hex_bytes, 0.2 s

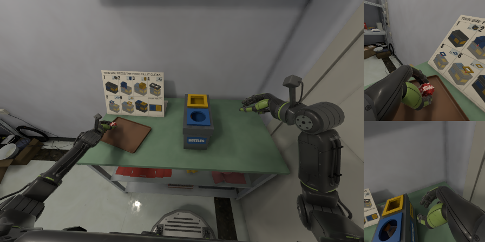R 253 327 385, -62 65 44, 57 -1 82, 23, tips 15 28 125, 24 66 125, 6 66 125, -10 40 66, -21 39 59. L -433 587 509, 35 67 66, 89 0 -46, 31, tips 15 -22 124, 24 -66 125, 6 -69 125, -10 -40 59, -21 -40 54. Base. Head 3 47. Camera 642, 0 73 68, 100 0 0

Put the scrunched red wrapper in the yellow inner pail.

800800800800800800C3B8008008008008008008008008008008008008008008008BB804754800800800D598008008008008008008008008008017FA7F07FC7F47EF800800800800800
